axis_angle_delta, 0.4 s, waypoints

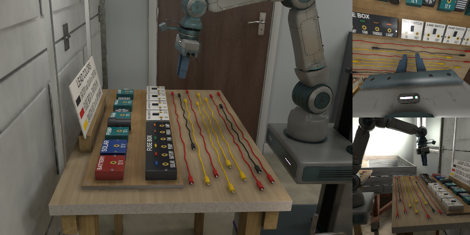R 561 58 974, 14 -6 -99, 19 -98 9, 22. Base. Camera 672 1223 1266, -8 -93 -36, -100 7 3

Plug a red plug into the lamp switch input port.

position: 0.3 -9.6 -2.4; rotation: -0.43 0.44 0.78 26.8
base: 0.0 0.0 0.0
